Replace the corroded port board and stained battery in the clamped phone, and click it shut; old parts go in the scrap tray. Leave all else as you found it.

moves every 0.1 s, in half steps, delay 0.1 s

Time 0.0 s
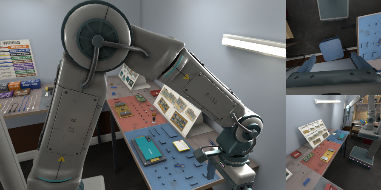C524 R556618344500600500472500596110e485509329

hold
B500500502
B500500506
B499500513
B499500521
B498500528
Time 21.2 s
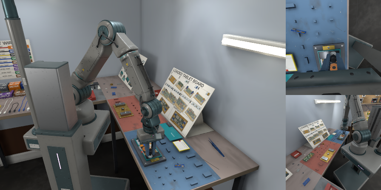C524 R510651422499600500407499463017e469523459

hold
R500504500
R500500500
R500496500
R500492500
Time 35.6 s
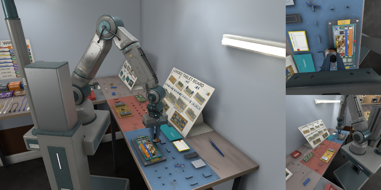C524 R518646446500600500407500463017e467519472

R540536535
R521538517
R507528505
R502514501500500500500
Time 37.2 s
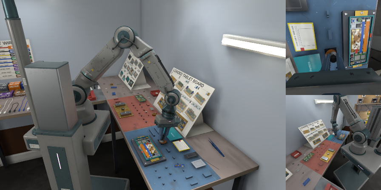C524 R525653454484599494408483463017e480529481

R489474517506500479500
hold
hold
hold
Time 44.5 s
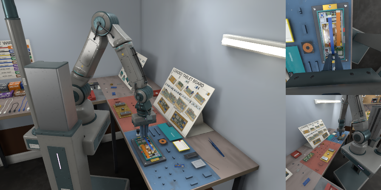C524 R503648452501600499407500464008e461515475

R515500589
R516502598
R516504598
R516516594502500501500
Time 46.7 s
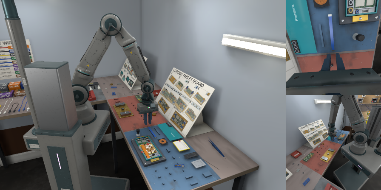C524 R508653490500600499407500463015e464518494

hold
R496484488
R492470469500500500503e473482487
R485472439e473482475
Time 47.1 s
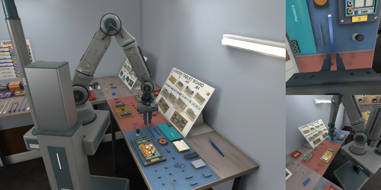C524 R508652489500600499407500463015e463517493

R480484418500502500500
R479494404
R477498403500502500500
R477500408500502500500
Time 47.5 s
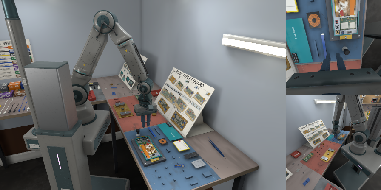C524 R504648473500600499407500464018e459514485

R480504413498502499500
R483508425498502499500
R486510441
R491512462500502500500
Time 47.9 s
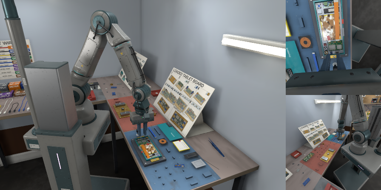C524 R500649454501600499406500466018e460514476

R495514479
R499510491498502499500
hold
hold
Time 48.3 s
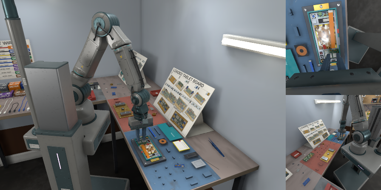C524 R499651448501600499406500467018e461516472

hold
hold
R501506498504500501500
R502514494506500502500
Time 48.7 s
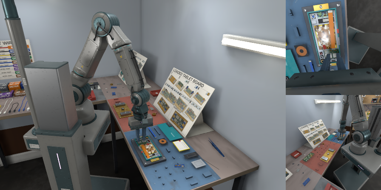C524 R499651449501600499406500467018e461516473

R502516494
R501512498
R499506497
R498502495
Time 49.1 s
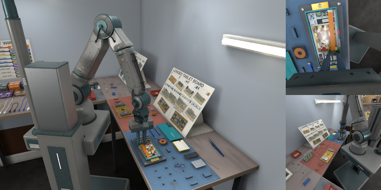C524 R499654448500600501406500467018e464518470

R501500492
R502500488
R502500488
R500500494
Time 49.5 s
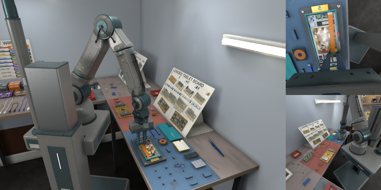C524 R500654446500600501406500467018e464518469

hold
R498500499499500502496
hold
R500500500500500500496
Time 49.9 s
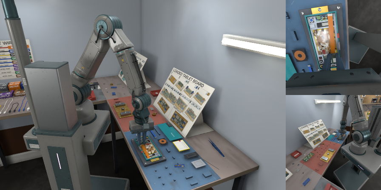C524 R500654446499600501406500467014e465518469

hold
R500500500500500500497
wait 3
R499498502
R499494504
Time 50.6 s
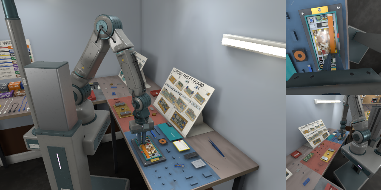C524 R500654446500600501405500467011e465518469

R499492504
R500490504
R502486505
R502480505
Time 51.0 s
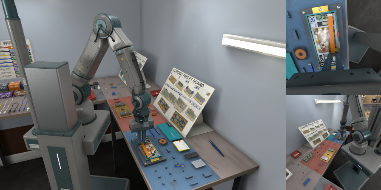C524 R500652447499600501406500467011e463517470

R505478510
R509478516
R506486513
hold
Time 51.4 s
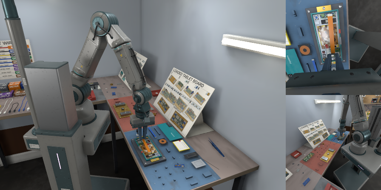C524 R501648449500600501406500467011e460515472

R500500500
hold
R502500505
R509500527
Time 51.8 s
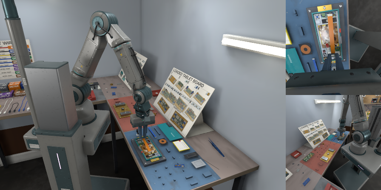C524 R501648450500600501406500467011e460515473

R520500555500498500500
R529500582
R535500599500496500500
R537500606500496500500e512506558
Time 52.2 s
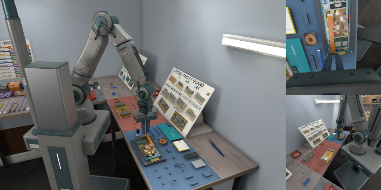C524 R506648462499600501406500466011e461515478

R539504607500496500500
R537512604500496500500
R533524594
R524538567500496500500
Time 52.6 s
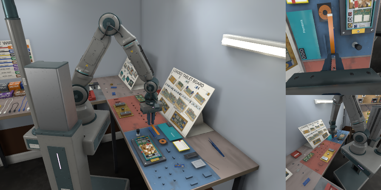C524 R513650485499600500407499463011e464517490

R512546535
R505534510503498499500
R501516503
hold
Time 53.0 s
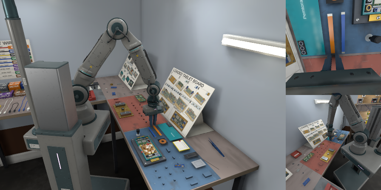C524 R516657492499600501408500462011e471522495

R500500500500500500505
R500500500
hold
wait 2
R500496500
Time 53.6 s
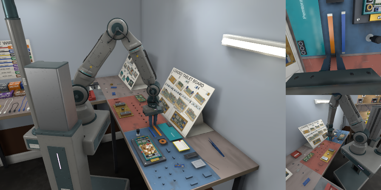C524 R516658492499600501408500462016e472522494

R499488502
R497480507
R496474511
R497482507
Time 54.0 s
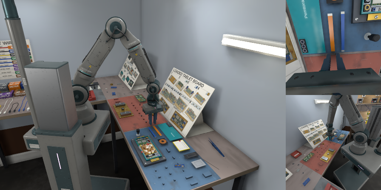C524 R515655493499600501408500462016e470521495

hold
hold
R496484483504500501500
R491468462507500503500
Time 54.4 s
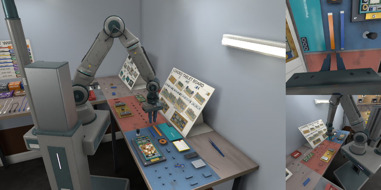C524 R515653493499600501408500462016e468520495

R485470432515502506500
R480484411521502508500
R478494400524500509500
R477498397524500509500
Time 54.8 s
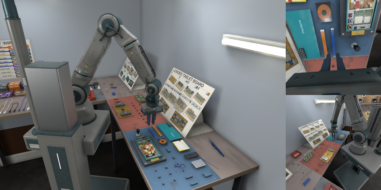C524 R512648478495599513407500463016e465517483

R478500400524500509500e515518427
R479502404524500509500
R482504418524502509500
R484508436522502509500
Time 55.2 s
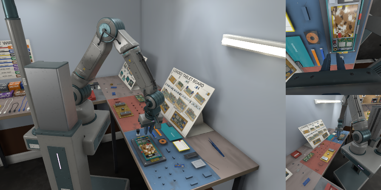C524 R507648457488594531407500463016e468521466

R490512460521500508500
R493512478517500506500
R497508490
hold
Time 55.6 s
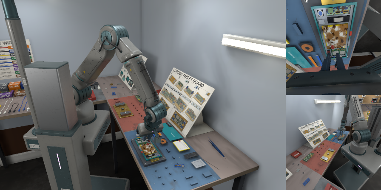C524 R505650449483588544407500463016e472527455

R499500502500500500500
hold
hold
R501508498
R502514494499500502500
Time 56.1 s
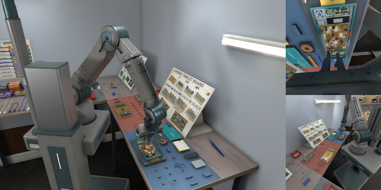C524 R505650449483588544407500463016e472527454

R502516494
R501512496
R501508498
hold
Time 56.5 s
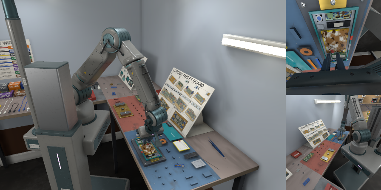C524 R506653448482588544407500463016e474530453

hold
R499500502500500500496
hold
R500500500500500500497
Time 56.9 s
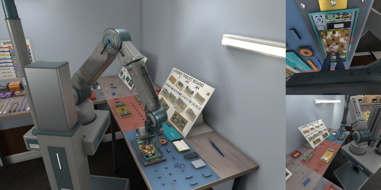C524 R506653448482588544407500463012e475530453

hold
R500500500500500500497
hold
hold
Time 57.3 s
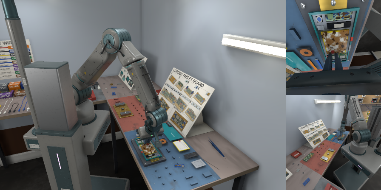C524 R506653448482588544407500463007e475530453

hold
R499498502
R499494502
R499488502
R504484501
R524478498
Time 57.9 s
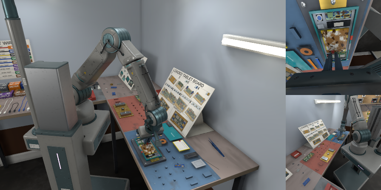C524 R506652448482588544407500463007e474529453

R550474493
R576484486
R589498485
R582514486
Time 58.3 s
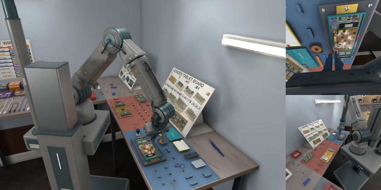C524 R515648447482588544407500463007e476531454

R561526491
R534530494
R514526497
R503514499
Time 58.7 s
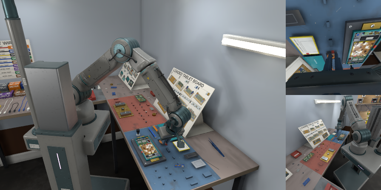C524 R529652445482588544407499463007e484540452

R500504500
hold
hold
R501506498498502499500
R503512497
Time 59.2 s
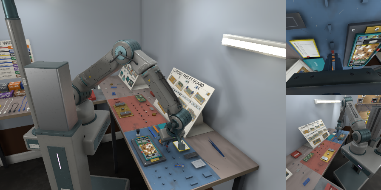C524 R529654445482588544407500463007e485541452

R503512497500502500500
R501508498
R499506497
R501502496
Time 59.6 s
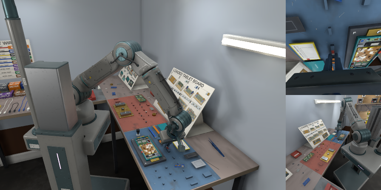C524 R530656444483588544406500465007e486542451

hold
R501500498500500500507
hold
hold
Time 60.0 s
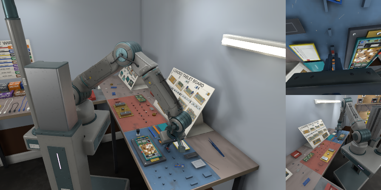C524 R530657444483588544406500465012e486543451

hold
hold
R499494502
R499490504
R497484507
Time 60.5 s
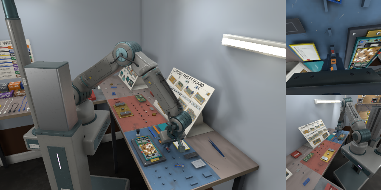C524 R530656444483588544406500465014e486542451

R496480509
hold
R497494501
hold
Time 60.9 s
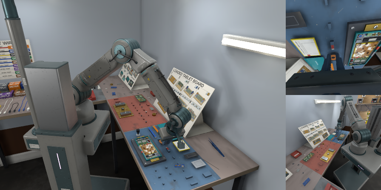C524 R529653445483588544407500465014e484540452

R500500500
R498496499
R490480488496500499500
R476466472493500495500
R457470449490500492500
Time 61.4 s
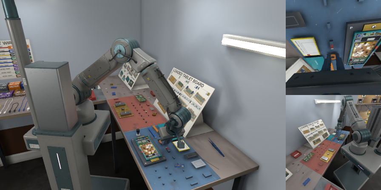C524 R529651444483589543406499465014e483538452

R440486432486498491500
R440500432486498491500
R450508445486500491500
R469514463488500491500e475486486
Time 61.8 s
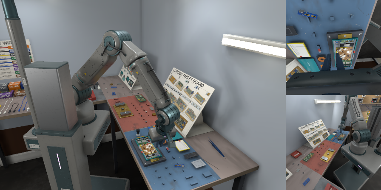C524 R517648430490594534407503464014e473530450

R483514477488500493500e481490488
R493508489
hold
hold
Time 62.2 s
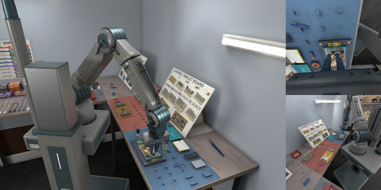C524 R514650426494596528407505464014e471529448

hold
hold
R503510493501498498500
R505518487e503514480
R504518489e500512477
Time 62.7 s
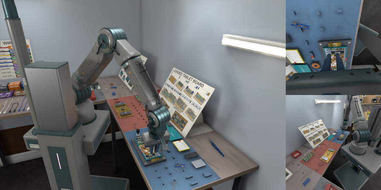C524 R514651425494596528407505463014e471530447

R502512494e498508482
R500508500e496504488
R500506500e495502490
Re496500494
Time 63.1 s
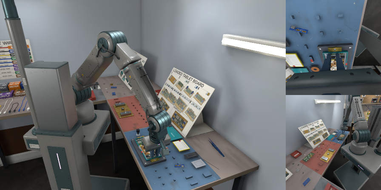C524 R514654424495596528407506463014e471532444

hold
hold
R500502500500500500495
hold
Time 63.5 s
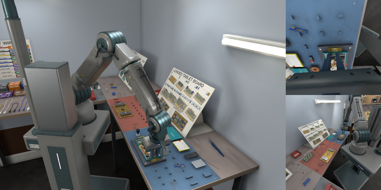C524 R515654424495596528407506463014e471532443

R500502500500500500497
hold
R500502500500500500497
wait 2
R500500500
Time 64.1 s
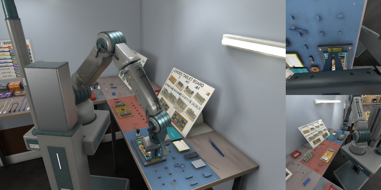C524 R514654424495596528407506463008e471532443

R500496500
R500492500
R499488502
R499488502
R499490502
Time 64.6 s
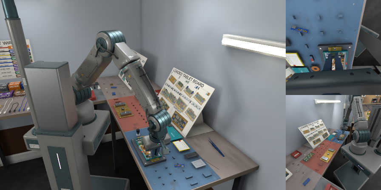C524 R514652424495596528407506463008e470531443

R499494502
hold
hold
hold
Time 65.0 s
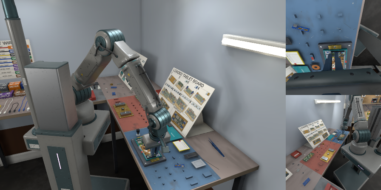C524 R514651424495596528407506463008e469530444

R497498520
R496496539498500499500
R496502545496500499500
R495510536
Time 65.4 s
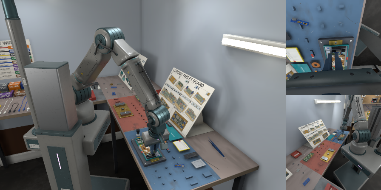C524 R514651429495596527407506463008e469528446

R497512520
R499508508
hold
R500500500500500500507
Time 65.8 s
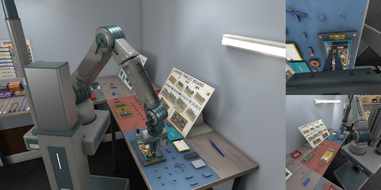C524 R513653433495596526407506463008e469528448

hold
hold
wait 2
R500496500
R500490500
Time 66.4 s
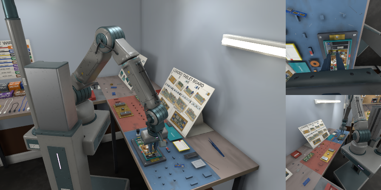C524 R513652433495596526407506463015e469527448

R501482498
R501478496
R501486498
R500494500
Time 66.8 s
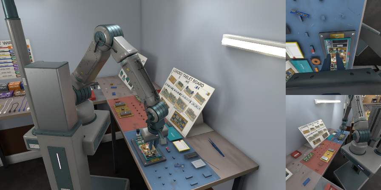C524 R513649433495596526407506463015e468526449

hold
hold
R515494489504502501500
R533486476510506502500
R553488462519510505500
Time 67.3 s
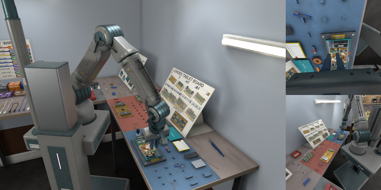C524 R517647430495595530407506465015e469528447

R567494453525514507500
R576498446527514508500
R576500446529516509500
R573504449529516509500
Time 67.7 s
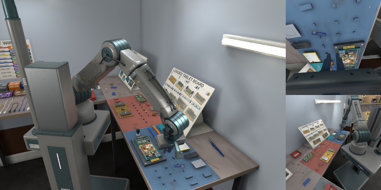C524 R530646421493589545404506474015e475539438

R570510452529516509500
R558520464527516508500
R541526477527516508500
R521526489525514507500
